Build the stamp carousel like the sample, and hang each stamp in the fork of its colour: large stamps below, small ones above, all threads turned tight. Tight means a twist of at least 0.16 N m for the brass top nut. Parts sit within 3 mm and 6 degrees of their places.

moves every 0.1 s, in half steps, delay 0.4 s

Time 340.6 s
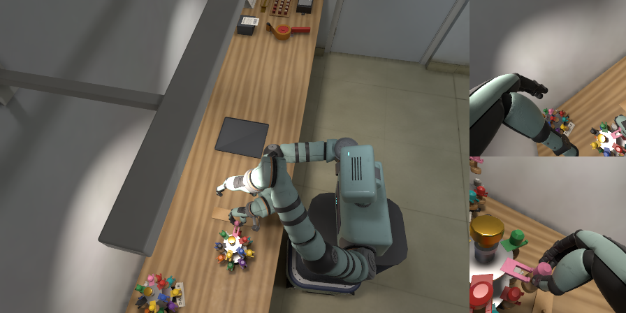C560 R483819351487596474410499543015t513525604i518552605m504553605e525798422 L489715341500600500599500489080t513510603i518411604m503410605e545721296

Rt500507498i500497499m500497499
R503496497502502499500
R503494490503500497500
R501494485505500496500
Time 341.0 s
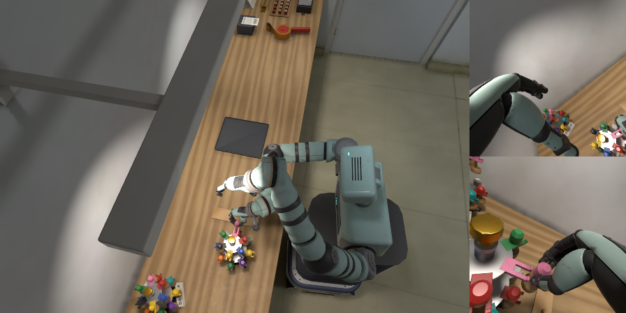C560 R483819351487596474410500543015t514524604i518552605m504552605e526798422 L489715341500600500599500489080t513510603i518411604m503410605e545721296

R499496484
R498496482500498500500
R495498480
R495500485501496502500
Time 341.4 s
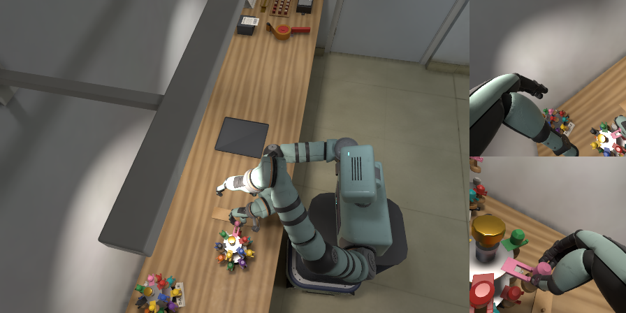C560 R483819350488596475410500543016t514524604i518553605m504552605e525797421 L489715342500600500599500489080t513510603i518411604m503410605e545721296

R496502489501492502500
R498504494498494501500
R499504498
R502502499
